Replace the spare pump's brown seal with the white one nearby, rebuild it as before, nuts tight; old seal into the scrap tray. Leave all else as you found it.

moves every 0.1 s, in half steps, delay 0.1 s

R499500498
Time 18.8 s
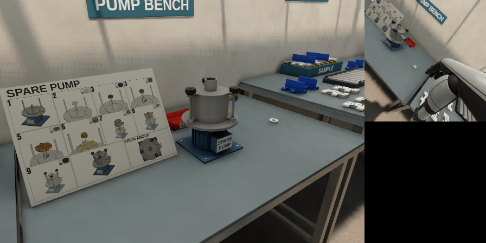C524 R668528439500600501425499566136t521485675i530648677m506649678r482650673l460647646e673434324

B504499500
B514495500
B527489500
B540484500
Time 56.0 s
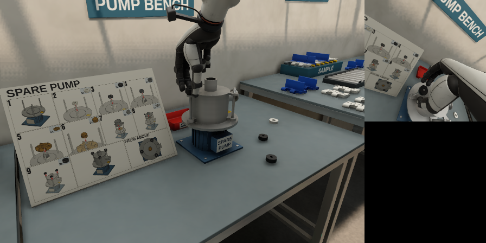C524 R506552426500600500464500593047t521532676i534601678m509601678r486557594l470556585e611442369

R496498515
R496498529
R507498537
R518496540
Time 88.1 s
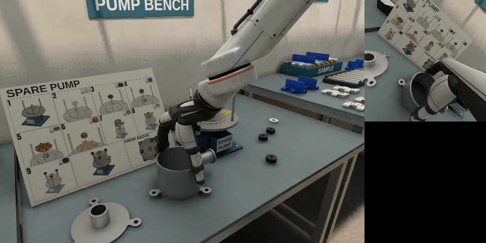C524 R498590382500600500439500579133t521489677i534644678m509644678r486557589l469557582e593451359

Rr500500503
R503496501r500500503
R503488501l500499501
R503476501
R502454499
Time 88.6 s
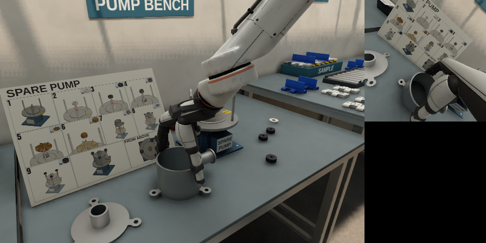C524 R498589382500600500439500579133t521490677i534644678m509644678r486557593l470556584e594451359

R502438499t500502500i500497500m500498500
R503432501500510500500t500508500i500491500m500492500l501500500
R503432501500522500500t500511500i500488500m500489500
R502426499500528500500t500510500i500488500m500489500
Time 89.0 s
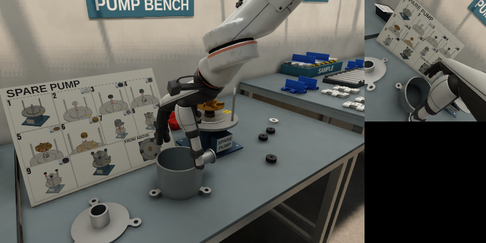C524 R498578382500600500442500581126t521493677i534640678m509641678r486557593l469555584e600447358

R503416501502532499500t500510500i500488500m500489500
R504414507501534497500t500510500i500488500m500488500
R505418511499536498500t500510500i500488500m500488500
R511426521499536498500t500509500i500488500m500488500
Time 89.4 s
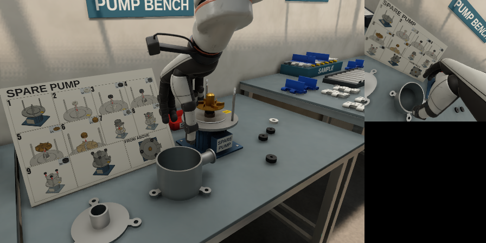C524 R498561382499600500462500592097t521506677i534623678m509626678r486557593l470555584e605444357

R519436533502536499500t500509500i500488500m500488500
R525446550502536499500t500509500i500488500m500488500
R530456561499536498500t500509500i500488500m500487500
R534468572499536498500t500510500i500495500m500488500
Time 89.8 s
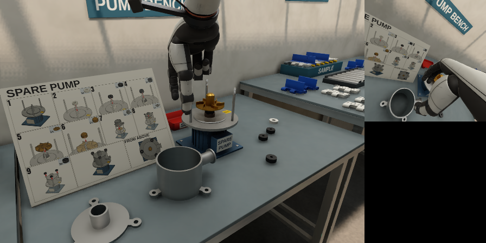C524 R501547389499600500488500599071t521517677i534608678m509611678r486557593l470555584e606443358

R536476576502534499500t500510500i500495500m500494500
R538484580502532499500t500510500i500497500m500496500
R539484581502532499500t500502499m500497499
R540486580501530497500t501511498i499492499m500492498r500500497l500500498
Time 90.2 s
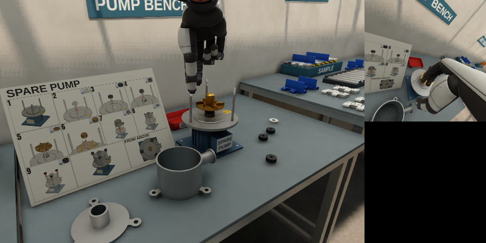C524 R508541405499600499513501599050t521529677i534600678m509600678r486557593l470555584e607443362

R540488580502530499500t500503500i500499500m500499500r500500501l500500501
R538490580502532499500t501510499i499496499m500497499r500500499l500500499
R537494578502534499500t500498501i500504501m500504501r500500502l500500501
R536504572502534499500
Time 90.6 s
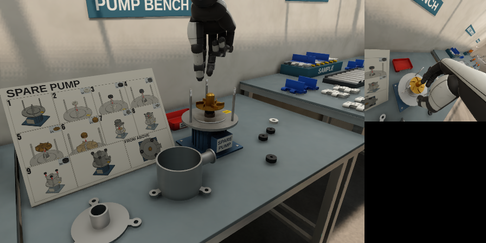C524 R516539422499600499535501594039t522536676i533596678m509596677r486557593l470555584e606444368

R532516560502532499500
R522526540502528499500
R513530525502522499500
R507526510502516499500
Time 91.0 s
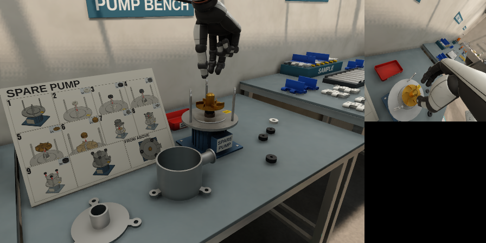C524 R521542435499600499556501583043t522534677i533599679m509599678r486557594l470555584e601447374

R504516503502510499500
hold
R503502501
hold
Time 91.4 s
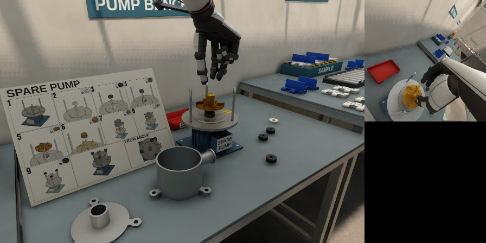C524 R522546436500600500563500578043t522534677i533599679m509599678r486557594l470555584e598450375

hold
R502506499
R504516498
R504534498
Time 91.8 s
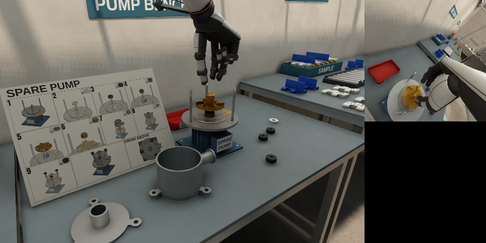C524 R522547436500600500563500578043t522534677i533599679m509599678r486557594l470555584e598450375

R504544500
R503546501
R503540501
R504530498
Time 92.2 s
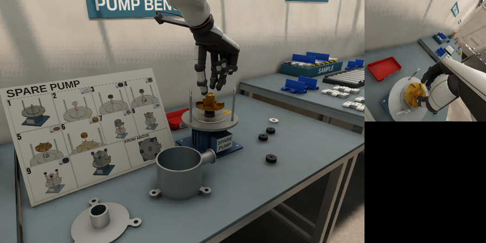C524 R522556436500600500563500578043t522534677i533599679m509599678r486557594l470555584e595452376

R502520499
R503508501
hold
hold
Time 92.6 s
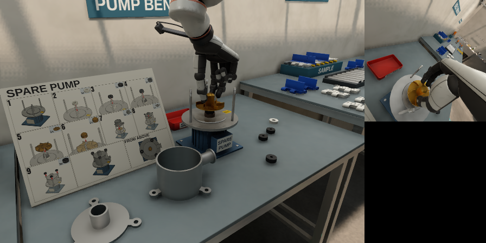C524 R522561436500600500563500578043t522534677i533599679m509599678r486557594l470555584e594453377

hold
R513498512
R524498521
R537498515498500501500
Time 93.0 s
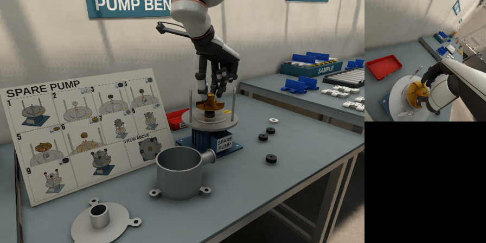C524 R523561438500600500563500578043t522534677i533599679m509599678r486557594l470555584e594453377

R542496504
R542498512t498506499
R535498529t498510499
R515498539t501512498
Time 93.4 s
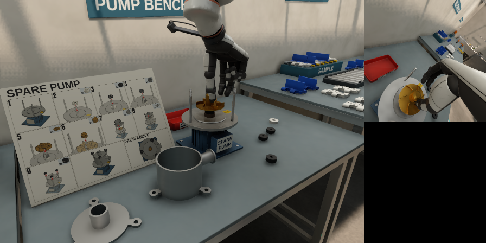C524 R531561440500600499563501578051t518526677i533599679m509599678r486557594l470555584e599450377

R494498541t505512498
R474498529t506507499
R462498514t509503500
R463498489t506497501
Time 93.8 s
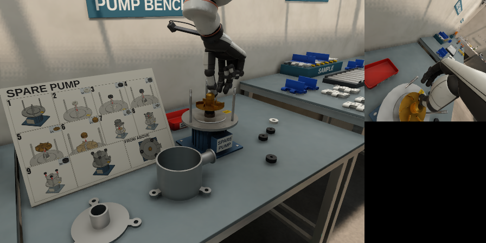C524 R529561448500600499563501578034t520543675i533599679m509599678r486557594l470555584e598451380

R472500471t504494502
R491498460t501491502
R511500459t497489502
R529502468t493489502
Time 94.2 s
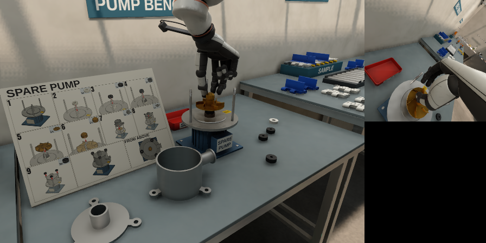C524 R524560443500600500563500578036t532541675i533599679m509599678r486557594l470555584e595454379

R542502481t489491501
R547502505t488499500
R538498528t489506499
R515498539t494511499
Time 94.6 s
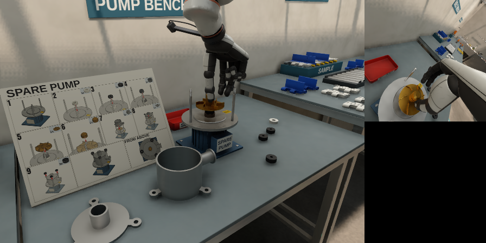C524 R531561440500600500563501578056t520522678i533599679m509599678r486557594l470555584e599450377

R494498541t499514499
R475498530t506513499
R462498514t509508500
R461498493t512502501
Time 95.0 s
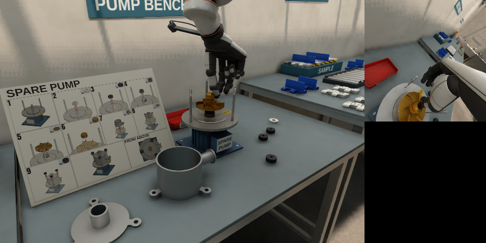C524 R529561447500600499562501578036t511541675i533599679m509599678r486557594l470555584e598451380

R470500472t510494502
R488500459t507489502
R509502455t502484503
R529504463t495482503
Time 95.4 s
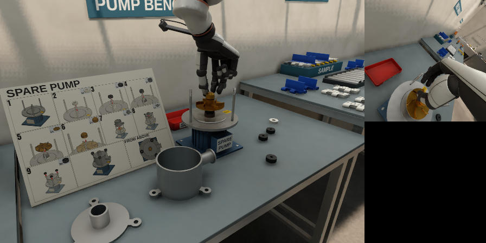C524 R524560443500600500563500578032t532546675i533599679m509599678r486557594l470555584e595453380

R541504479t491484503
R547504501t485492501
R538500526t488503499
R517500538t490510498
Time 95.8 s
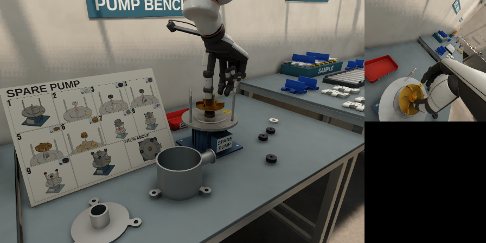C524 R530560440499600500563501578059t523519678i533599679m509599678r486557594l470555584e599450377

R496498542t496515498
R476496532t504517499
R462496519t512517500
R460498496t513510500
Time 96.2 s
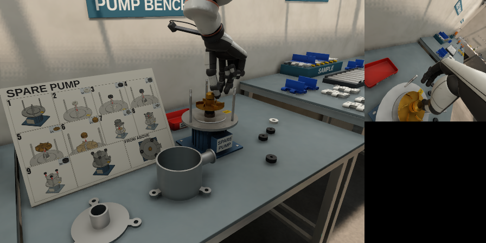C524 R530560447500600499562501578040t505537674i533599679m509599678r486557594l470555584e598451380

R465500475t513499502
R485502461t512490503
R507502456t508482505
R528504462t502476505
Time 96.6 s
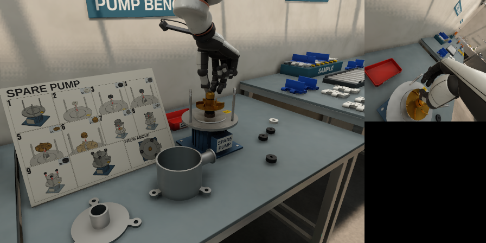C524 R524560444500600500563500578023t529554672i533599679m509599678r486557594l470555584e595453380

R541506475t493473505
R544508494t485471505
R538508508t479471505
R521510516t471474504
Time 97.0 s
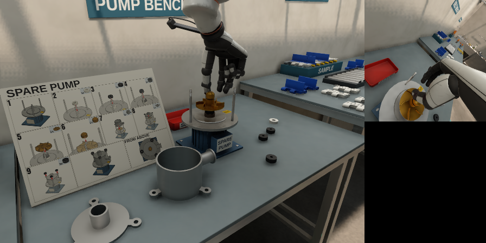C524 R530559443498600501564501577038t546540674i533599679m509599678r486557594l470555584e599450378

R504510521t468479502
R484512513t467485501
R473512500t470490499
R471510479t474492499
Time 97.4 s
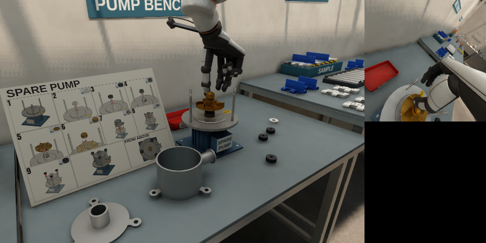C524 R528559449498600500565501576050t528527678i533599679m509599678r486557594l470555584e598451381

R477508462t478493498
R494506452t481494498
R514502457t488505498
R529498474t506509500
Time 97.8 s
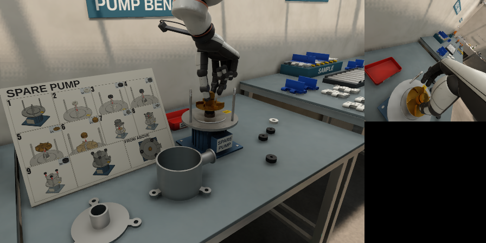C524 R524560441500600500564500577056t504521676i533599679m509599678r486557594l470555584e595454379

R536498487t515511501
R527500496t516510501
R511498499
Rt505503500
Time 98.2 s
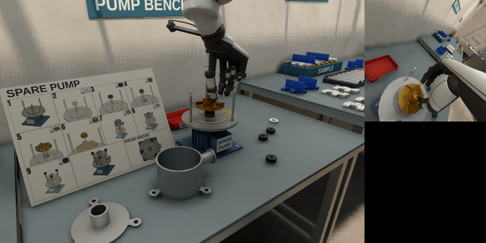C524 R530560439500600500563500578046t518532677i533599679m509599678r486557594l470555584e599450377

Rt504503500
R504498504t505503500
R513498516t505503500
R519498529t506504500
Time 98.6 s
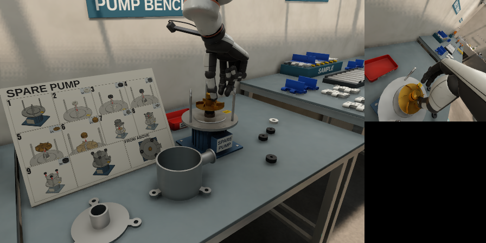C524 R530560439500600499563500578045t518532677i533599679m509599678r486557594l470555584e599450377

R510496538
R492496542t508505500
R473498531t510503500
R462502513t509498500
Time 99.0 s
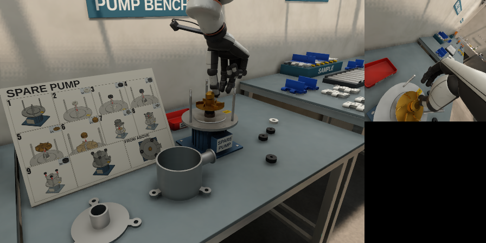C524 R531560447500600499562501578038t521540676i533599679m509599678r486557594l470555584e600450379

R463502489t505495501
R472500471t501494501
R493496463t498495501
R507498461t496496500
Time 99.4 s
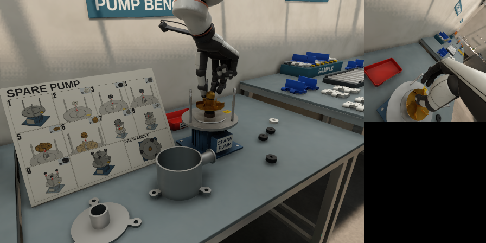C524 R524560444500600500563500578042t529536677i533599679m509599678r486557594l470555584e595454380

R502496463t493498500
R488494468t493501499
R488496481t496502500
hold
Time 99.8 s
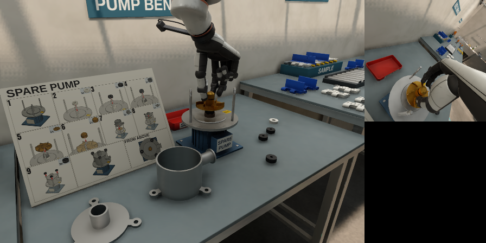C524 R522560436500600500563500578045t522532677i533599679m509599678r486557594l470555584e595453377

hold
Rt500503500i500495500m500497500
Rt500508500i500490500m500492500
Rt500513500i500486500m500488500
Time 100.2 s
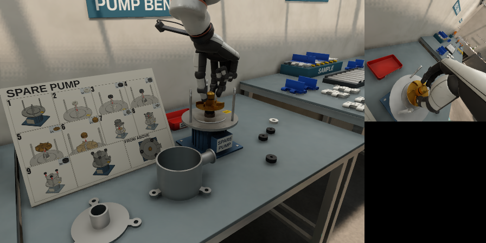C524 R522560436500600500563500578041t521535677i533597679m509597678r486557594l470555584e594453376

Rt500512500i500486499m500488500
Rt500512500i500493499m500489500
R502498499t500499500i500498499m500499500
Rt501510497i499493498m500496498r500500498l501500499
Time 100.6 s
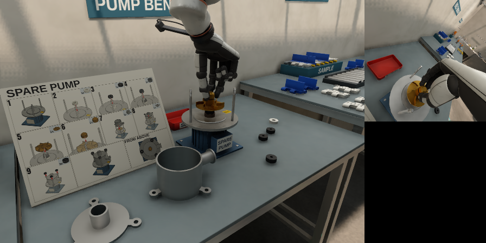C524 R522560436500600500563500578019t521545678i534585679m509586679r486557594l470555584e594453377

Rt502520493i498488496m499492495r500500496l501500496
R502498499500492500500t502521493m499490495r500500496
R503498501500458500500t502518494m500491496r500500496l501501496
R503498501500422500500t502519494i497487496m500491496r500500496l501501496
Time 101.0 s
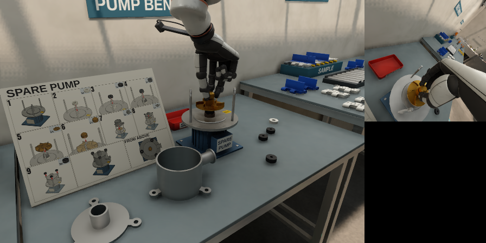C524 R522560436500600500558500582016t521547676i534585678m508585678r486557590l470556581e595453376

R503496501499406503500t503520494m500490496r500500496
R502498499499406503500t503524492i497485495m500488495r500501496l500501497
R502492499501434502500t504527491i497484495m500487495r500501496l500501497
R502484499501472502500t504528490r499501496l500501497
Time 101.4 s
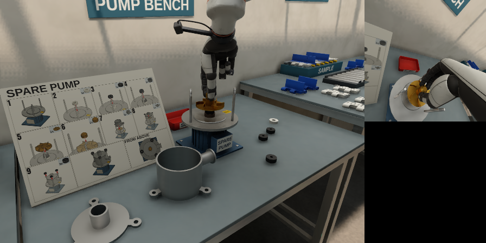C524 R522560436501600500495501600016t521547677i534584678m509585677r486558585l470557577e610443372

R502486499r499501496l500501497
R502492499
Rt503523492i497486495m499490495r500502498l500501498
Rt502519494i498488496m499491496r500502498l500501498
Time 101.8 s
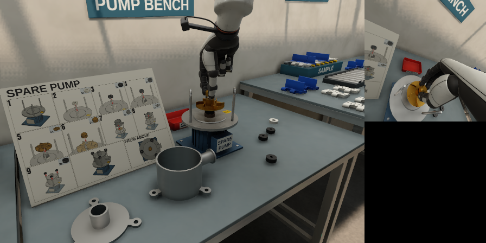C524 R522558436500600500489500599016t521547676i534584679m509585678r486558581l469558573e614441371

Rl500501499
R503490501r499502499
R503480501
R502458499
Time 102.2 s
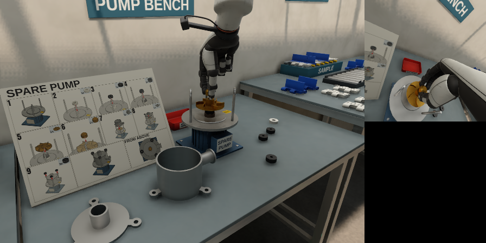C524 R522557436500600500490500599016t521547676i535584679m508585678r486561579l469560572e614441371

R504438498t503520494i497487496
R514428488500504500500t503523493i497486495m500490496
R531434473500512500500t503526491i496484494m500489495
R552458452500518500500t503527491i496483494m500488495
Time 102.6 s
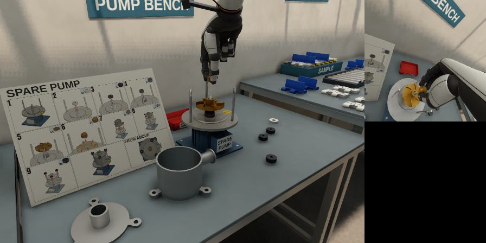C524 R524544434500600500492500600016t522547676i535584679m509585678r485561580l469560572e619438369

R568484435500518500500
R579504425499518498500
R581512426499520498500
R577530430499522498500
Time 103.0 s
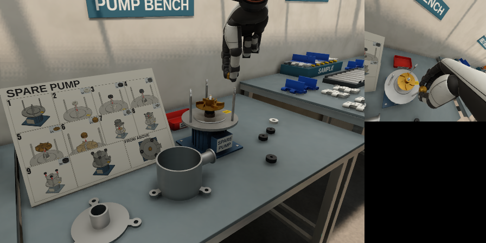C524 R538541420499600501506499600016t522547677i534584679m509584678r485561580l469560572e631435363

R569552436498522496500
R553576449496524497500
R537594466497524499500
R522606482499522498500
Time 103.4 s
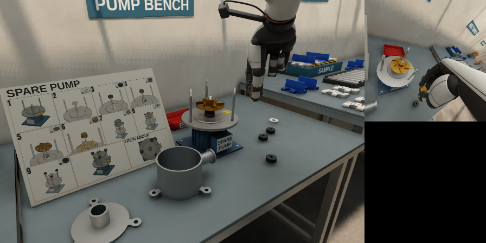C524 R551554408499600501523500597016t522547677i534584679m509584678r485561580l469560572e636434360

R510608493499520498500
R504608500497520499500
R503604501497520499500
R504602500500518500500
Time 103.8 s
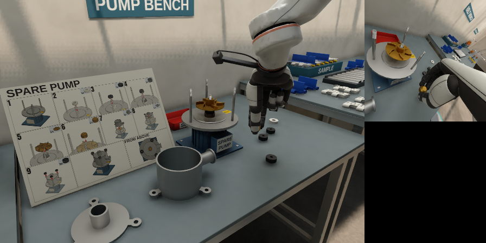C524 R552578407500600500538500592016t522547677i534584679m509584678r485561580l469560572e618438363

R502596499500518500500
R502580499498514501500
R503562501
R504544500
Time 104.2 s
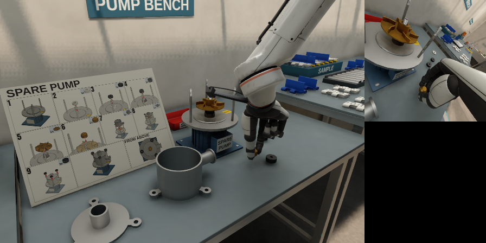C524 R552598406500600500549500587016t522547677i534584679m509584678r485561580l469560572e599448366

R503528501501500502500t503525492i497485495m499490496
R502512499t501511497i499493498m500495498
R502502499t500499500i500501500m501500500
Rm500501500
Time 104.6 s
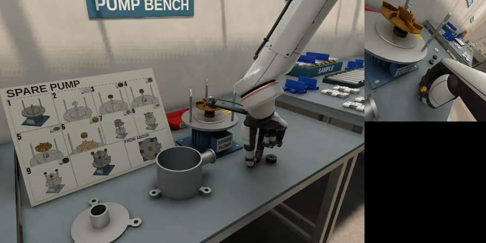C524 R553604406500600500549500587017t522546677i534584679m509585678r485561580l469560572e594451367

Rt500499500i499502500m500502500
Rt500499500i500502500m500502500
Rt500497500i500504500m500504500
Rt500491500i500511499m500509500r501497504l501498505
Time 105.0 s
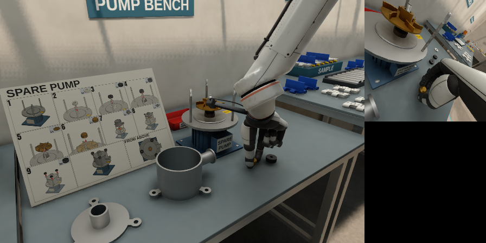C524 R553604406500600500549500587022t521544677i534587679m509587678r485561580l469560572e594451367

Rt500493500i499508499m500507500r501495506l500498504
Rt500496500r500499507l501497508
Rm500501500r500499504l500499505
Rt500501500r500500503l500500504
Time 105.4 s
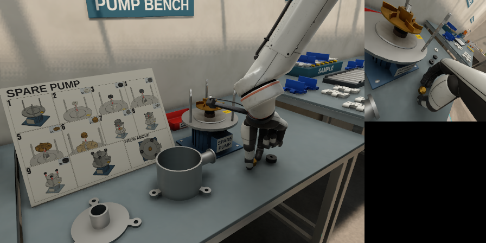C524 R553603406500600500549500587037t521537677i533596678m509595678r486558586l469557579e594451367

Rr500500503l501500502
Rr500500503l501500502
Rr500500503l501500502
Rr500500503l500500502
